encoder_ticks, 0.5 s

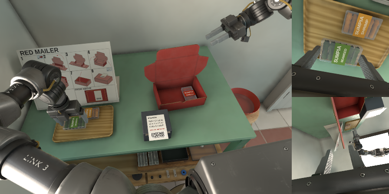R joints 89 29 -71 59 -69 43 44, 658 -120 268, -3 89 -45, -100 -1 4, 40. L joints 109 61 -123 89 -73 9 -68, 493 528 72, 0 0 -100, -8 -100 0, 95. Torso joints 680. Base. Camera 58 261 706, 62 -8 -78, -18 -98 -4
3060,2378,1238,2714,1267,2541,2544,40,3289,2746,644,3062,1213,2154,1273,95,680,0,0,2048

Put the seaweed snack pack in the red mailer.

3059,2379,1239,2716,1268,2540,2545,40,3298,2607,679,3166,1216,2166,1977,93,681,0,0,2048
